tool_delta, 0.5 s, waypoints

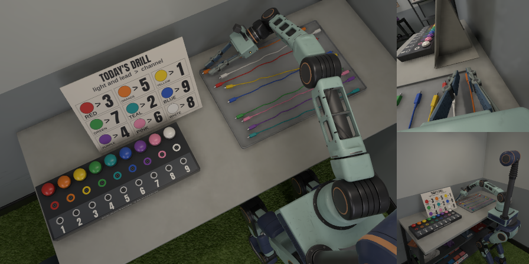R 46 1130 691, -78 49 -39, -45 -1 89, 22. Base. Camera 1178, -1 94 35, 100 1 0

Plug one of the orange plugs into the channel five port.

R488500507 B500500500
